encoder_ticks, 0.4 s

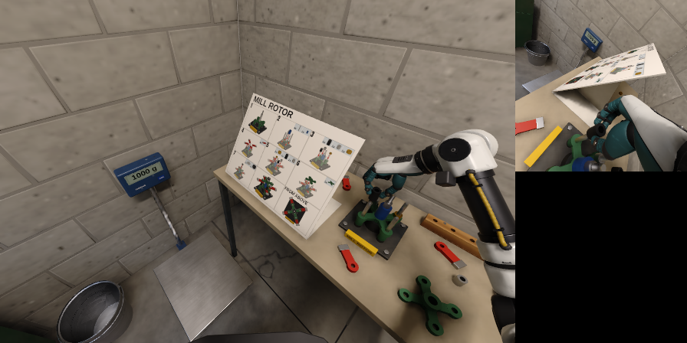R joints 28 52 105 80 -92 -27, 474 -370 183, 0 1 -100, 66 75 0, 16, tips 15 31 124, 24 63 126, 6 61 125, -10 42 57, -22 41 53. Torso joints 364. Base. Camera 89 -9 622, 74 -3 -67, -4 -100 0
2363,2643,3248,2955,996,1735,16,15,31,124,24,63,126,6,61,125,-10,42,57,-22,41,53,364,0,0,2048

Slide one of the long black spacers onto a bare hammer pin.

2336,2647,3246,2950,1029,1717,2,16,37,122,23,59,124,6,60,124,-10,42,58,-21,40,53,364,0,0,2048
